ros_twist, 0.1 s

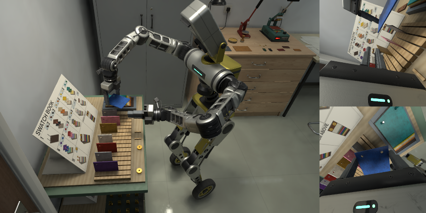R 549 -152 154, 0 0 -100, -80 -60 0, 89. L 511 5 146, 87 -49 -5, -13 -13 -98, 14. Base. Camera 801 786 915, -39 -65 -65, -88 47 5

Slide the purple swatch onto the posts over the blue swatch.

right_twist: {linear: {x: -0.055, y: -0.142, z: -0.021}, angular: {x: 0.03, y: -0.07, z: 0.77}}
right_gripper: {position: 0.075}
left_twist: {linear: {x: 0.099, y: 0.169, z: -0.041}, angular: {x: -0.78, y: 0.77, z: 0.47}}
left_gripper: {position: 0.014}
cmd_vel: {linear: {x: 0.000, y: 0.000}, angular: {z: 0.00}}
